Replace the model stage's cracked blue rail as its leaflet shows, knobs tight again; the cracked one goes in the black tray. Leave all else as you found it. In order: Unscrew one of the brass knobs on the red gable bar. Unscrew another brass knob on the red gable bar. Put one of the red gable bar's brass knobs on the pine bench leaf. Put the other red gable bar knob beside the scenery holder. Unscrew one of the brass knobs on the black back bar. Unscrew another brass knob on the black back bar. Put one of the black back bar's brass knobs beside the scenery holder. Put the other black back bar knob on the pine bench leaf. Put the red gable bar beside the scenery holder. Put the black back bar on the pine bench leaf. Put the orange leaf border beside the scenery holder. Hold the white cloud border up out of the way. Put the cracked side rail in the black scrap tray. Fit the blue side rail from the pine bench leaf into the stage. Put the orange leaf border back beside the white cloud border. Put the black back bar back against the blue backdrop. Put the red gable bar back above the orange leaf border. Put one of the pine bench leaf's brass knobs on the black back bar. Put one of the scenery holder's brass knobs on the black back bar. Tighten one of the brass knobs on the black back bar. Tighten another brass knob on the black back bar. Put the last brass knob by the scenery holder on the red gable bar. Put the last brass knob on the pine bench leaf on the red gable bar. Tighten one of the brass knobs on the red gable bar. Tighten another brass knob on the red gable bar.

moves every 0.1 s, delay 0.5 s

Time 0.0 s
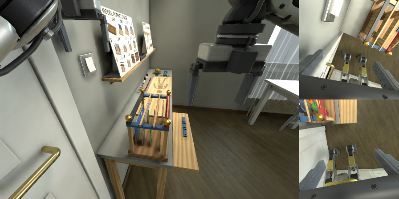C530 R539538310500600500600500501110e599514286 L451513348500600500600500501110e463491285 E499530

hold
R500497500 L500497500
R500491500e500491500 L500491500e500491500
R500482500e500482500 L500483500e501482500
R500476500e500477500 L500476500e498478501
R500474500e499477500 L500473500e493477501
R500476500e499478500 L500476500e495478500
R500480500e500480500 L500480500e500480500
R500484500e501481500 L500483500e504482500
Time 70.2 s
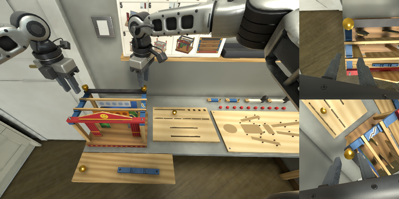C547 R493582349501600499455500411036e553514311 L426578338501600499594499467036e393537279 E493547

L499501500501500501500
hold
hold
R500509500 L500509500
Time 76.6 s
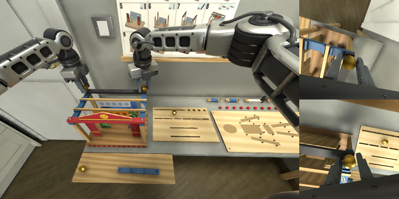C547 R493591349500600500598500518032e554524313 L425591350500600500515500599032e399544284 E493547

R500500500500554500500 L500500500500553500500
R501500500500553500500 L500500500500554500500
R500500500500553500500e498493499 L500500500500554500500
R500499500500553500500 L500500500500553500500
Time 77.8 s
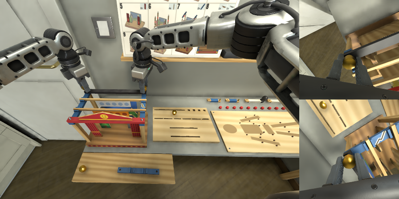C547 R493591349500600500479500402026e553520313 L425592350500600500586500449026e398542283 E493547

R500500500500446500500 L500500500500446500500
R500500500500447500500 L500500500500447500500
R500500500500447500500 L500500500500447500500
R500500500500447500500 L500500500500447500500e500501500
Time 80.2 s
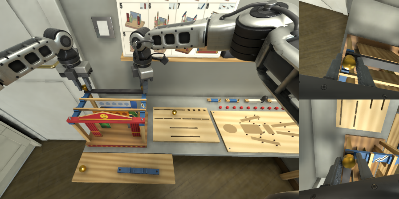C547 R493591349500600500513500401032e553519313 L425591350500600500598500480032e398541283 E493547

R500500500500447500500 L500500500500447500500
R500500500500447500504 L500500500500446500500
R500500500500447500500 L500500500500446500504e500500500
R500500500500447500500 L500500500500447500500
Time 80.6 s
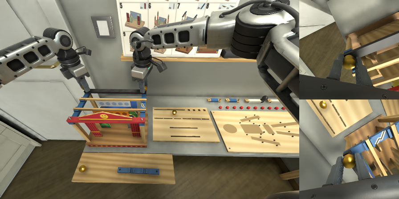C547 R493591349500600500479500402026e553519313 L425591350500600500586500448026e398541283 E493547

R500500500500446500500e501502500 L500500500500447500500
R500500500500446500500 L500500500500447500500
R500500500500447500500 L500500500500447500500
R500500500500447500500 L500500500500446500500
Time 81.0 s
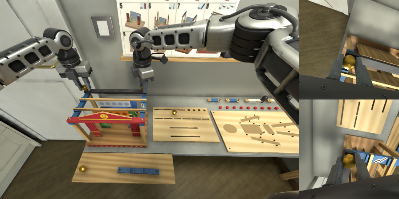C547 R493591349500600500556500417026e554522313 L425591350500600500596500526026e399542283 E493547

R500500500500447500500 L500500500500446500500e501502501
R500500500500447500500 L499500500500447501500
R500500500500450500500 L499500500500451501500
R500500500500469500500 L500500500500469500500
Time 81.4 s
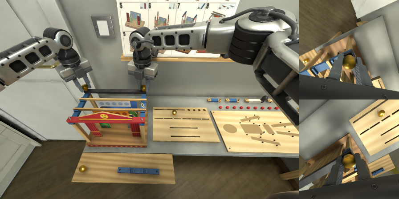C547 R493591349500600500599500484026e554523313 L425591350500600500548500588026e399544283 E493547

R500500500500489500500
hold
hold
R499500500500523501515e499495500 L500500500500522500515
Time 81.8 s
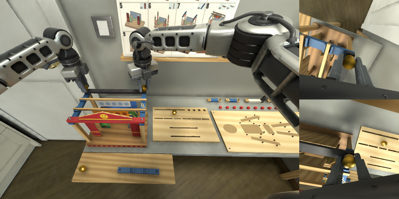C547 R493591349500600500581500559026e555525313 L425591350500600500470500595026e400545284 E493547

R499500500500545501506 L500500500500545500506
R500500500500552500500 L499500500501553500500
R500500500500553500500 L500500500501553500500e497494500
R500500500500554500500 L500500500500553500500
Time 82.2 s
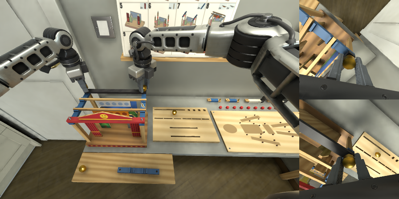C547 R493591349500600500568500573026e555525313 L425591350500600500454500589026e400546284 E493547

R500500500500553500500 L500500500500553500500
R500500500500553500500 L500500500500553500500
R500500500500553500500 L500499500500553500500
R500500500500553500500e499495499 L500500500500553500500
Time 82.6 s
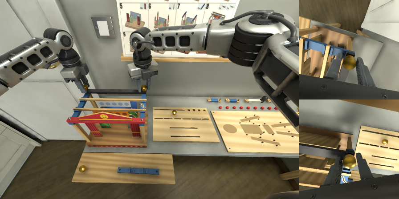C547 R493591349500600500598500518032e554523313 L425591350500600500515500599032e399544283 E493547

R500500500500554501500 L500500500500553500500
R500500500500554501500 L500500500500553501500e500494502
R501500500500553500500 L500500500500553501500
R500499500500553500500 L500500500500554500500
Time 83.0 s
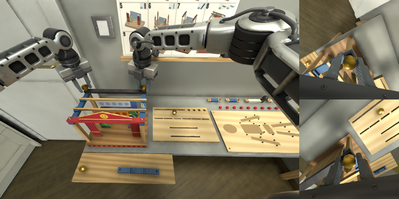C547 R493591349500600500581500441032e554522313 L425591350500600500582500557032e399543283 E493547

R500500500500546500487e497493499 L500500500500546500487
R500500500500508500500 L500500500500508500500
R500500500500468500500 L500500500500468500500
R500500500500450500500 L500500500500450500500e501501501
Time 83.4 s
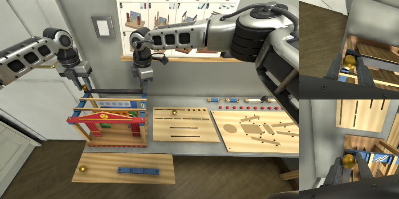C547 R493591349500600500513500401032e554520313 L425591350500600500598500481032e398541283 E493547

R500500500500447500500 L500500500500447500500
R500500500500447500504 L500500500500447500504
R500500500500447500500 L500500500500447500500e500500500
R500500501500446500500 L500500500500447500500
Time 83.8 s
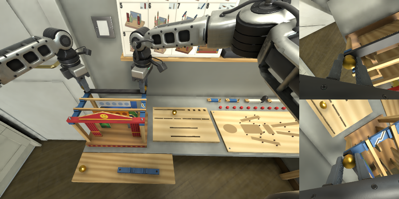C547 R493591349500600500472500404026e553518312 L425591350500600500582500442026e398541283 E493547

R500500501500446500500 L500500500500446500500
R500500500500447500500 L500500500500446500500
R500500500500447500500 L500500500500447500500
R500500500500447500500e500500500 L500500500500447500500
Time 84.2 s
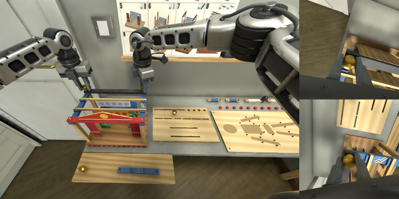C547 R493591349500600500556500417026e554521313 L425591350500600500597500526026e399542283 E493547

R500500500500447500500 L500500500500447500500
R499500499500446500500 L499500500500447501500e500501499
R499500500500454500515 L499500500500454501514
R500500500500492500506 L499500500500491500506
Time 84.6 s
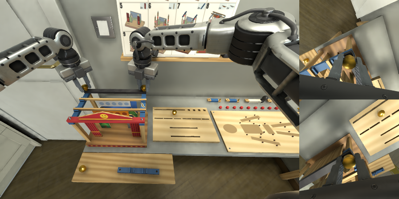C547 R493591349500600500599500483026e554524313 L425591350500600500548500588026e399544283 E493547

R500500500500532500500 L500500500500531500500
R500500500500550500500 L500500500500550500500
R500500500500553501500 L501500500500554500500
R500500500500553501500 L500500500500553500500e498494500
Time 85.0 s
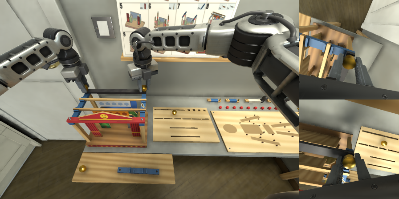C547 R493591349500600500581500559026e554524313 L425591350500600500471500596026e399545283 E493547

R500500500500553500500 L500500500500553500500
R500500500500553500500e498492499 L500499501500553500500
R500499500500553500500 L500500500500554500500
R500499500500553500500 L500500500500554500500
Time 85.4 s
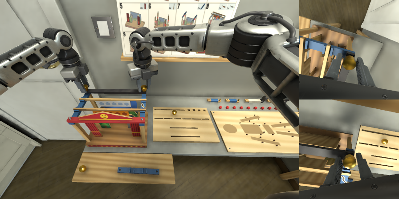C547 R493591349500600500598500518032e555524313 L425591350500600500515500599032e399545284 E493547

R500500500500554500500 L500500500500553500500
R500500500500554500500 L500500500500553500500e499496500
R500500500500553500500 L500500500500553500500
R500500500500553500500 L500500500500553500500
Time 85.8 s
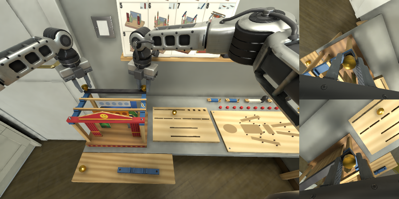C547 R493591349500600500581500441032e554521313 L425591350500600500582500558032e399542284 E493547

R500500500500546501487 L500500500500546500487
R500500500500508501500 L500500500500509500500
R500500500500468500500 L500500500500468500500e499498499
R500500500500450500500 L500500500500450500500
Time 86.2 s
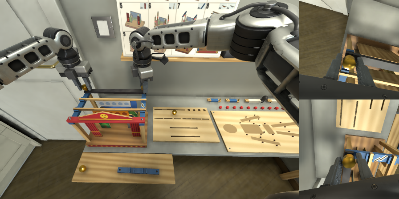C547 R493591349500600500513500401032e553520313 L425591350500600500598500480032e398541283 E493547

R500500500500447500500 L500500500500447500500
R500500500500447500504 L500500500500446500500
R500500500500447500500e500501500 L500500500500446500504
R500500500500446500500 L500500500500447500500
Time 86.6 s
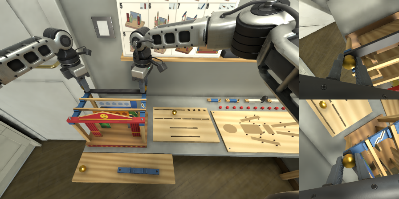C547 R493591349500600500479500402026e553520313 L425591350500600500586500448026e398541283 E493547

R500500500500446500500 L500500500500447500500e500501500
R500500500500447500500 L500500500500447500500
R500500500500447500500 L500500500500447500500
R500500500500447500500 L500500500500446501500
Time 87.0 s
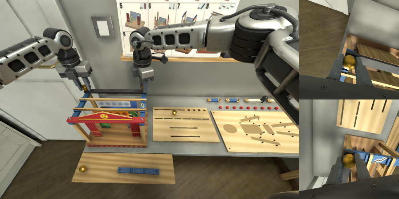C547 R493591349500600500547500412026e554522313 L425591350500600500599500516026e399542283 E493547

R500500500500447500500 L500500500500446501500
R500500500500446501500 L499500500500447500500e500501500
R500500500500450501500 L499500500500451500500
R499500500500469500500 L499500500500469500500
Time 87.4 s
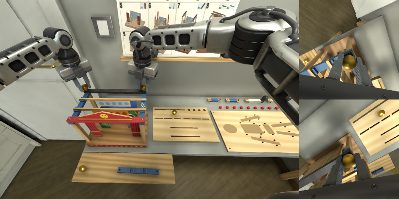C547 R493590349500600500599500483026e554523313 L425591350500600500548500588026e399543283 E493547

L500500500500489501500
hold
hold
R500500500500522501514 L500500500500523500514
